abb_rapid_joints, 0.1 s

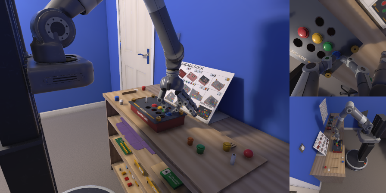R joints -7 45 -21 116 29 29 7, 521 -86 102, -1 0 -100, 57 -82 -1, 11, tips 0 -17 176, 30 125 157, 0 17 180, -30 124 157. Torso joints 870. Base. Camera -5 -688 477, 49 79 -36, 85 -53 1
MoveAbsJ [-7.0,45.3,-20.5,116.0,28.6,29.5,6.5], vmax, fine, tool0;
g_MoveTo 10.9;
Set_thumb [0.0,-17.0,176.3];
Set_index [30.3,124.7,156.9];
Set_middle [0.0,17.2,179.5];
Set_ring [-30.3,124.4,157.1];
Set_torso [870.0];
Set_base [0.0,0.0,0.0];

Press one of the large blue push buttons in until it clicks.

MoveAbsJ [-5.7,44.3,-22.5,116.0,28.3,31.1,4.1], vmax, fine, tool0;
g_MoveTo 59.9;
Set_thumb [0.0,-37.0,175.8];
Set_index [30.3,124.6,156.6];
Set_middle [0.0,44.5,178.9];
Set_ring [-30.3,124.5,156.6];
Set_base [0.1,0.0,0.0];
